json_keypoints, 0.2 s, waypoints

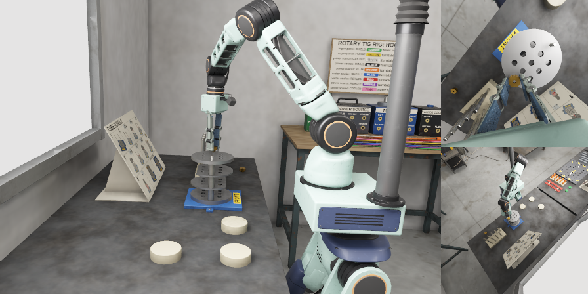R 362 -334 1046, 1 0 -100, 50 87 1, 29. Base. Camera 326 1034 1360, 1 -97 -23, -100 -2 4
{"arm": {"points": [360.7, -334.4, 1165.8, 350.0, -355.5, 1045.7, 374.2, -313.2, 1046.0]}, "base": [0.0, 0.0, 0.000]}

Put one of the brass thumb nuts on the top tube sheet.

{"arm": {"points": [360.9, -334.5, 1165.8, 357.1, -343.0, 1045.8, 367.1, -325.7, 1045.9]}, "base": [-0.1, -0.1, 0.000]}
